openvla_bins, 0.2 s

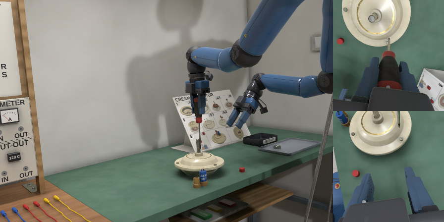R 285 54 1483, -54 81 -21, -47 -9 88, 50. L 130 -1 1437, 6 99 14, -61 -7 79, 30. Base. Camera 438, -6 -99 -14

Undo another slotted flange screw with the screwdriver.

128 128 128 128 128 128 136 117 126 119 134 214 139 0 128 128 128
